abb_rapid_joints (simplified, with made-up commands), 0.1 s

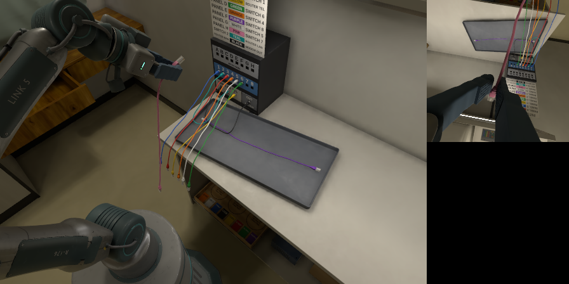R joints -23 -34 111 -21 64 34, 354 48 1302, 70 -6 -72, 13 99 4, 10. Torso joints 73. Base. Camera 61 -424 1681, 40 50 -77, 70 -71 -9
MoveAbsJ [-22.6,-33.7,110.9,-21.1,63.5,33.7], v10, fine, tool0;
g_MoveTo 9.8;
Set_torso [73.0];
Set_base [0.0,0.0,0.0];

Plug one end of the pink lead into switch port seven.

MoveAbsJ [-26.7,-35.2,113.4,-19.6,64.1,29.9], v300, fine, tool0;
g_MoveTo 0.0;
Set_base [0.2,0.0,0.0];
